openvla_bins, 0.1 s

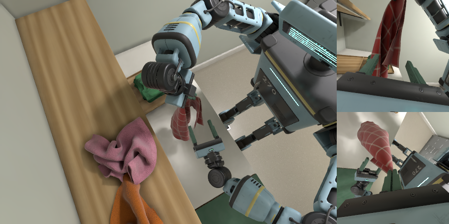R 83 -56 647, 50 16 85, 30 -95 1, 2. L 131 58 776, -30 -90 32, 95 -29 10, 74. Base. Camera 1044, 0 -35 -94

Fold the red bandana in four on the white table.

128 128 128 128 128 128 0 128 128 128 128 128 128 158 128 128 128
